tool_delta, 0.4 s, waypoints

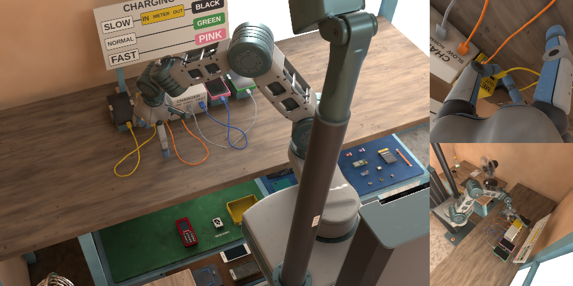R -181 1069 1063, -12 93 34, -92 3 -39, 12, tips 0 -15 157, 109 0 149, 0 16 157, -110 0 149. Base. Camera 1123, 0 74 68, 100 0 0

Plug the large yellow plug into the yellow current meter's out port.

R497499499501500501488t500503499i501500500m500494498r500500500 B500500500
